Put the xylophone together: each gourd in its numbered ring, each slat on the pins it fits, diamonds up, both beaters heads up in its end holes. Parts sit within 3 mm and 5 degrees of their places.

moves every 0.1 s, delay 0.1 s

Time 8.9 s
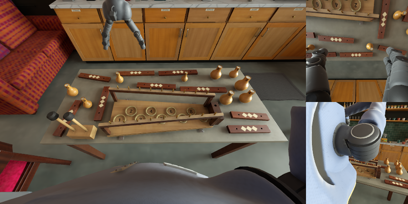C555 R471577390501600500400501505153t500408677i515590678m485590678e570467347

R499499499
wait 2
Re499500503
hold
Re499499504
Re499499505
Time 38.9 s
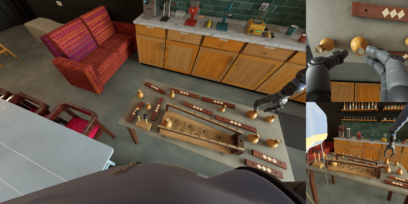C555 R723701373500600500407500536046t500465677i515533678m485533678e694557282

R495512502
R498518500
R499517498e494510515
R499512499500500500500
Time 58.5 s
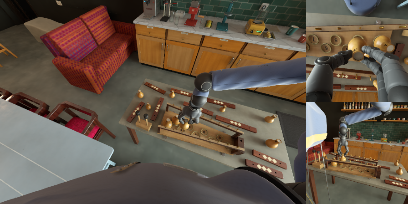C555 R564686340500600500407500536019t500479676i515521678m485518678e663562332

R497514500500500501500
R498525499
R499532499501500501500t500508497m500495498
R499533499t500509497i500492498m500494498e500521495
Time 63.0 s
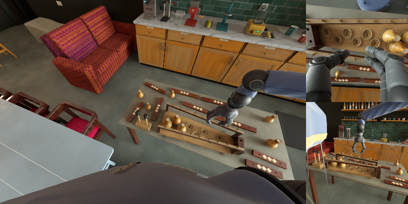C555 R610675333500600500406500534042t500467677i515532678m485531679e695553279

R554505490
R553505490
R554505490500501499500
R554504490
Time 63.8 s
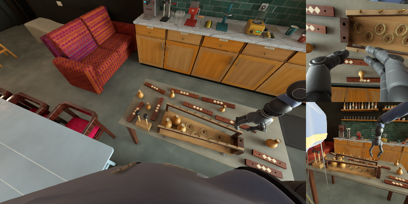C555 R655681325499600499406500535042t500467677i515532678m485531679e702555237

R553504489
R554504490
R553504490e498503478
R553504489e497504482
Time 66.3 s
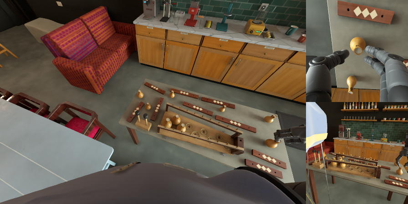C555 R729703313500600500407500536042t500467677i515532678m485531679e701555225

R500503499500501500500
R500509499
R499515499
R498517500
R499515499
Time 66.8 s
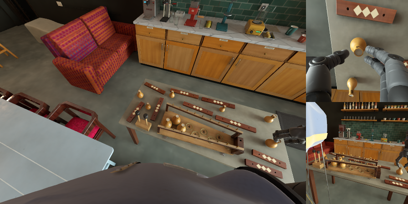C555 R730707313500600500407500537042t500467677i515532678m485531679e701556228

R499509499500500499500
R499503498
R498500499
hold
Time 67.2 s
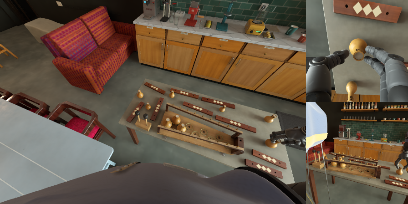C555 R729712313500600500407501536042t500467677i515532678m485531679e701556231

hold
R499499499t500505500i500496500m500495500
Rt500506500i500495500m500494500
R499499499t500506500i500495500m500494500
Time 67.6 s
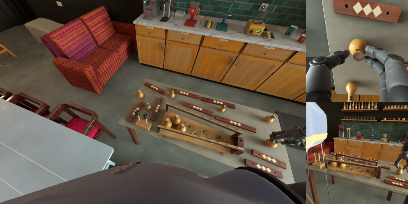C555 R729713313501600500407501536035t500471677i515529678m485528679e702556232

Rt500506500i500495500m500494500
Rt500506500i500495500m500494500
Rt500506500i500495500m500494500
Rt500506500i500495500m500494500
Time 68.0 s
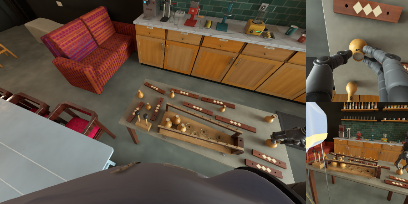C555 R729713313501600500407501536023t500477677i515524678m485522679e702556232

Rt500503500i500495500m500498500
Rt500503499i500498500m500497499
Rt500507497i500495498m500494497
Rt500512495i500492497m500490496
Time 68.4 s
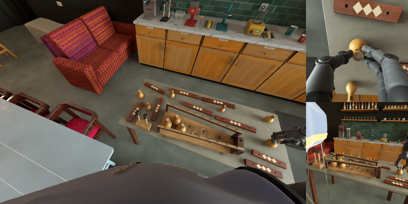C555 R729713313501600500407501536019t500480677i515522679m485520679e702556232

Rt500512495i500491496m500490496
Rt500512495i500491497m500490497
R499497499
R499489499
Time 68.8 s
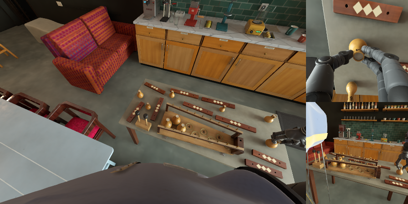C555 R729713313501600500407501536017t500481676i515521678m485519678e702556232

R498479499
R496465500
R493454500e498500481
R487446502e498502477
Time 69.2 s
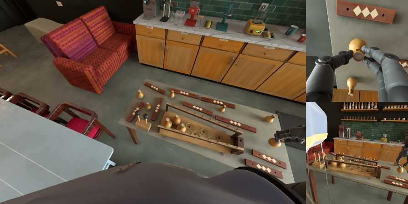C555 R729703313501600500407501536017t500481676i515521678m485519678e701555226

R481442503
R473445505
R466452507
R459458509
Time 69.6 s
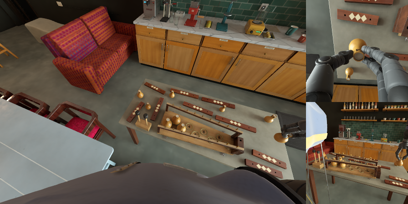C555 R719679316501600501407501536017t500481676i515521678m485519678e700555214

R454464510
R448472511e501501508
R445479512e502502513
R443485513
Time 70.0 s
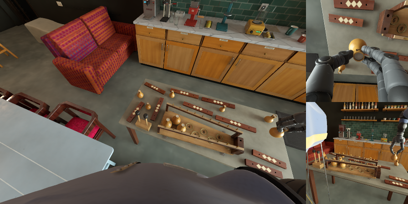C555 R699667320502600500407501536017t500481676i515521678m485519678e700555215

R442489513
R441492514
R441494513
R441494513
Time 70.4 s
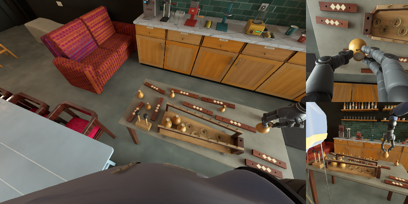C555 R678664325502600500407501537017t500481676i515521678m485519678e701554221

R441494513
R441494512
R441494512
R442494513500500502500
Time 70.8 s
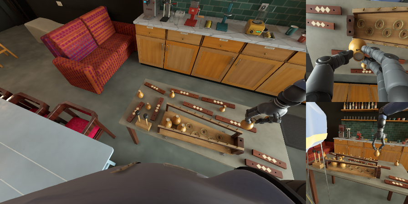C555 R652662331502600500407502537017t500481676i515521678m485519678e702553240

R442494513
R442494512
R441493512
R441494512
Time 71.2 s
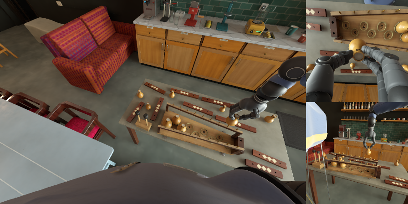C555 R628660336501600500407501537017t500481676i515521678m485519678e700553261

R441495512
R441496513
R442498513
R443505512
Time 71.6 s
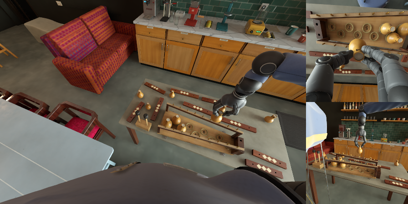C555 R605659342501600500407501537017t500481676i515521678m485519678e693554286

R446515511
R453528510
R462539507e473477549
R475545504
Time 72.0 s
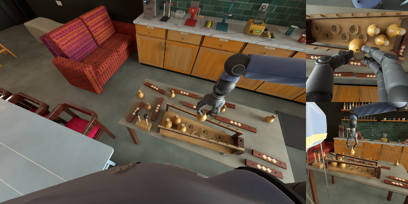C555 R586669345501600499407501536017t500481676i515521678m485519678e682558308

R484547503
R492539500e491501514
R499522499t500511496i500491497m500489496e500502501
R501509499e504504495
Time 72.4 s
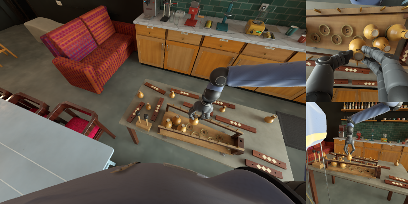C555 R582685347501600500407501537017t500481676i515521678m485519678e675555318

R500503497e505507493
hold
hold
hold
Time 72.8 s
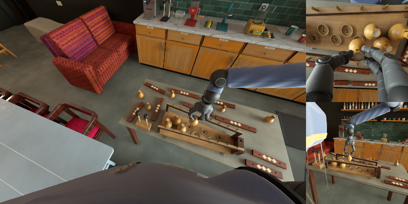C555 R582686347500600500407500537017t500481676i515521678m485519678e675556317

hold
R499506500
R499515499500500501500
R499527499
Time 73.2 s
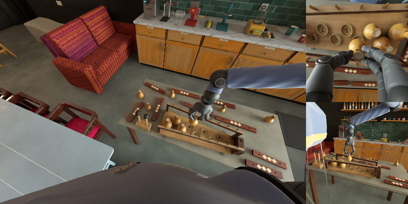C555 R582689347500600500407500537017t500481676i515521678m485519678e676558317

R499535499501500501500
R498535499
R499530499e498516500
R499520499
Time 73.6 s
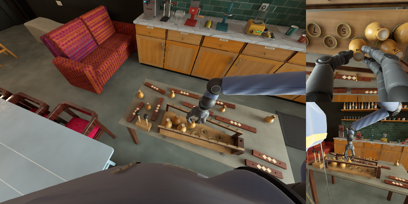C555 R582702347499600500407499537017t500481676i515521678m485519678e674565318

R499512499
R499504499
hold
hold
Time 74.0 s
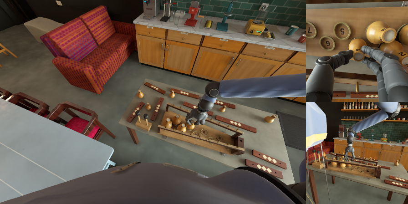C555 R582707347499600500407499536017t500481676i515521678m485519678e674568318

hold
R499499499500499500500t500505498i500495498m500494498
R499500499500498500500t500501500i500499500m500499500
R499500499500498500500t500499500i500502500m500502500
Rt500498500i500503500m500503500
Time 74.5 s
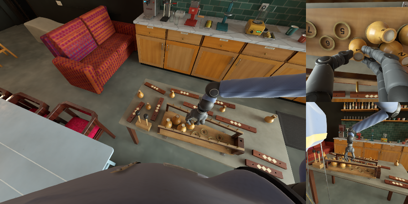C555 R582707347499600500406499535018t500480676i515521678m485519678e674568318

Rt500496500i500504500m500504500
Rt500491500i500508500m500508500
Rt500491500m500508500
Rt500494500i500503500m500505500
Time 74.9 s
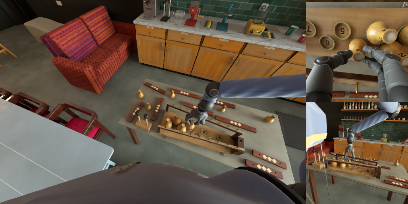C555 R582707347499600500406499534031t500473677i515528678m485526678e674568318

hold
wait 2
R499499498
hold
hold
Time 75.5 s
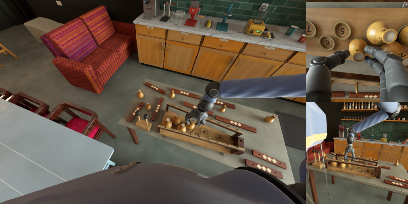C555 R582708346499600500406499534037t500469677i515529678m485529678e674568318

hold
R499490499t500498500i500502500m500502500
R498481500
R496468502
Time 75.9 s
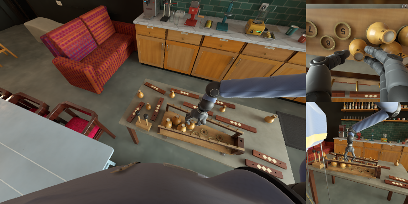C555 R582704347498600500406498535040t500468677i515530678m485530679e674567318

R493459503e502477501
R487453508e497475507
R480452513e490474515
R472459520
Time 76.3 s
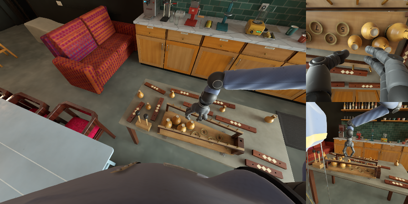C555 R578689349498600501406498534041t500468677i515531678m485531679e674560319

R465468526
R459479531
R457490532e464495538
R456499533e460498538
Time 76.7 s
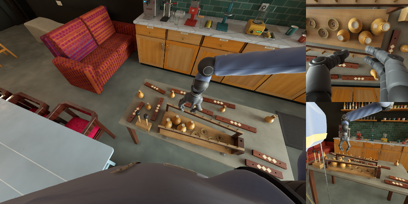C555 R564677361499600500406499535041t500468677i515531678m485531679e664553332

R455504532
R455507532
R456508532500501500500
R457509532
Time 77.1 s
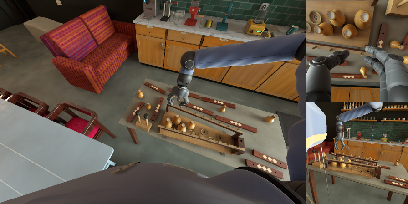C555 R547679374499600500406499535041t500468677i515531678m485531679e646553347

R457509532e459509525
R457509532e457506524
R456508533
R456509532
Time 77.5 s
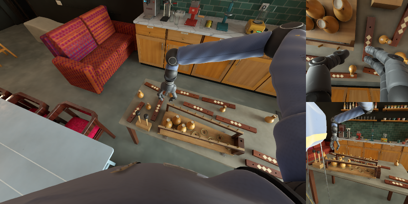C555 R527684390500600499406500535041t500468677i515531678m485531679e623557361

R457509532
R457509532
R457509532501501500500e452510515
R457508532e450507514
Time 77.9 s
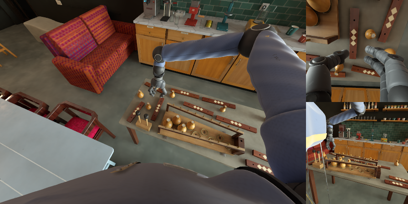C555 R512688402500600499406500535041t500468677i515531678m485531679e608560367

R457509532
R457510532
R457508532
R457508532
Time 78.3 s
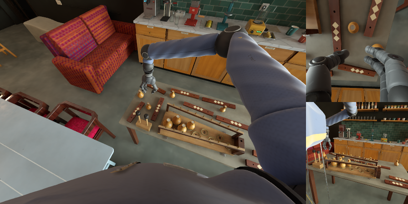C555 R494693416500600499407500536041t500468677i515531678m485531679e587564372

R458509531e442510504
R464513526
R473516520
R485518511
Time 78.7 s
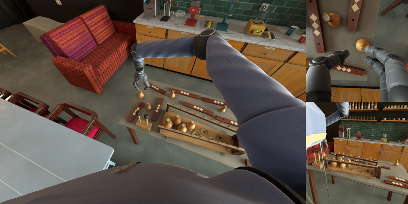C555 R479698428500600499407500536041t500468677i515531678m485531679e565568373

R494515505
R500509501
R500503499
hold
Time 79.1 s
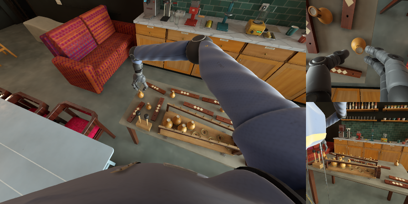C555 R476703431500600500407500536041t500468677i515531678m485531679e558573372

hold
R497503499500501499500
R496509499
R497516498
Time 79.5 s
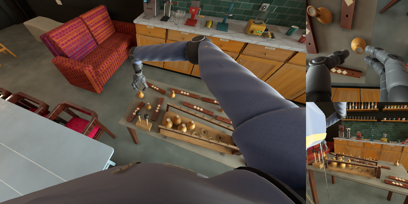C555 R475704431500600500407500537041t500468677i515531678m485531679e557574372

R499519499
R500517498
R500511499
R499505499
